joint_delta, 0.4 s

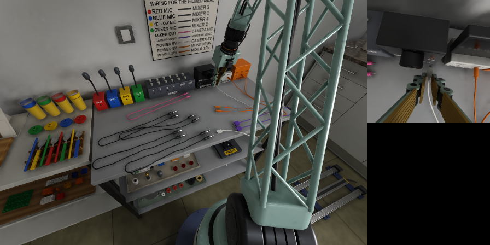R joints 27 34 105 13 29 -37, 777 -342 64, 24 0 -97, -2 -100 0, 15. Torso joints 29. Base. Head -22 47. Camera 54 180 607, 63 -25 -74, -37 -93 0

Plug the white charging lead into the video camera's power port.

R497506489498505505485 B500500500
